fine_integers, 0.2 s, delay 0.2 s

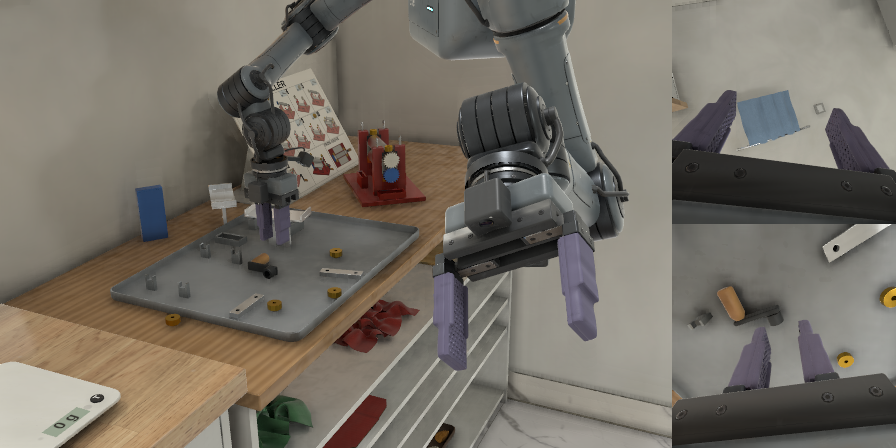R 334 -214 945, 0 0 -100, -73 68 0, 31. L 161 703 1208, 19 82 -54, -77 47 44, 94. Base. Camera 331 1212 1499, -8 -93 -35, -99 10 -4
33418,-21434,94466,12603,-28775,-63,3135,16110,70252,120827,-9070,21677,10441,9400,0,0,0

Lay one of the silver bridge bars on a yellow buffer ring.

37374,-12818,92144,14096,-28048,-67,3135,16115,70251,120799,-9064,21681,10428,9400,5,1,-2
